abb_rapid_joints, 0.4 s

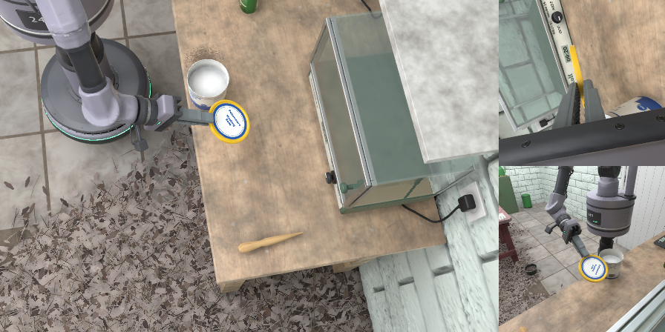R joints -15 60 93 -72 -65 -39, 519 357 1039, 4 87 -50, -4 -50 -87, 9. Torso joints 287. Camera 1029 265 2338, -28 13 -95, 18 98 8
MoveAbsJ [-15.3,59.5,92.6,-71.7,-65.0,-39.2], vmax, fine, tool0;
g_MoveTo 8.8;
Set_torso [287.3];

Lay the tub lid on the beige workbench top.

MoveAbsJ [-14.2,72.6,85.5,-63.0,-71.0,-46.4], vmax, fine, tool0;
g_MoveTo 0.0;
